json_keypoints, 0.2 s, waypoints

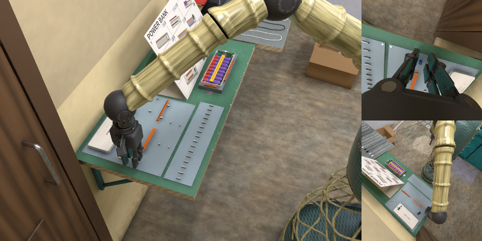R 888 46 54, 0 0 -100, 96 -27 0, 22. Camera 650 665 926, 8 -67 -74, -100 -9 -3
{"arm": {"points": [887.7, 46.3, 173.8, 867.5, 51.9, 53.8, 907.9, 40.3, 53.8]}}

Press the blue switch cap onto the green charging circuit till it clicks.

{"arm": {"points": [888.3, 44.3, 162.4, 871.0, 49.2, 42.3, 905.6, 39.2, 42.4]}}
